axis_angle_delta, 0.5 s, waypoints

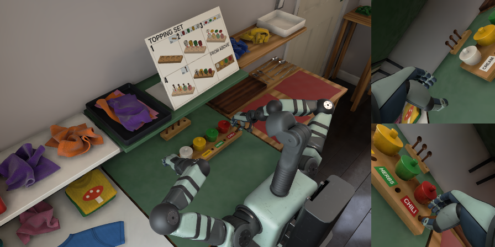R 469 -279 67, 15 -3 -99, 99 8 15, 24, tips 12 21 104, 18 57 105, 3 58 105, -11 58 102. L 447 168 134, 25 -3 -97, -96 9 -26, 45, tips 13 -11 105, 18 -68 105, 3 -68 105, -10 -69 102. Base. Camera -198 677 1165, 54 -49 -69, -68 -74 -1

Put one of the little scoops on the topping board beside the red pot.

right position: 0.2 -0.1 5.1; rotation: 0.42 -0.91 -0.01 5.0; gripper: 3.7; thumb: 0.0 -0.7 0.0; index: 0.0 0.7 0.0; middle: 0.0 0.7 0.0; ring: 0.0 0.7 0.0
left position: 0.0 0.0 0.0; gripper: 4.4; thumb: 0.0 0.1 0.0; index: 0.0 0.0 0.0; middle: 0.0 -0.1 0.0; ring: 0.0 0.0 0.0
base: 0.0 0.0 0.0
